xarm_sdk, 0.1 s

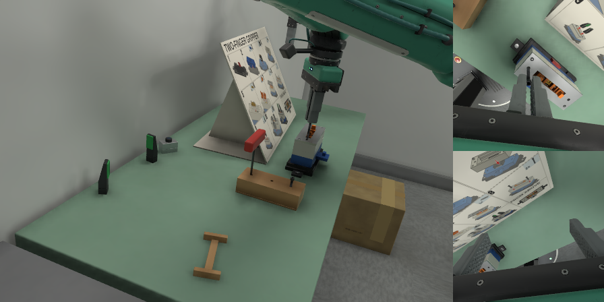R 658 -126 1029, 0 0 -100, 0 -100 0, 110. L 440 134 937, 0 0 -100, 77 -64 0, 7. Camera 27 927 1217, 58 -71 -41, -74 -67 12
right.set_servo_cartesian([658.4, -125.9, 1028.9, -179.9, 0.3, 0.0])
right.set_gripper_position(850)
left.set_servo_cartesian([440.1, 134.1, 936.6, -179.9, -0.1, 50.3])
left.set_gripper_position(55)

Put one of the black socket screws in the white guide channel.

right.set_servo_cartesian([658.4, -126.1, 1028.8, -180.0, 0.3, 0.1])
left.set_servo_cartesian([439.9, 133.7, 933.8, -179.9, -0.1, 50.3])
left.set_gripper_position(0)
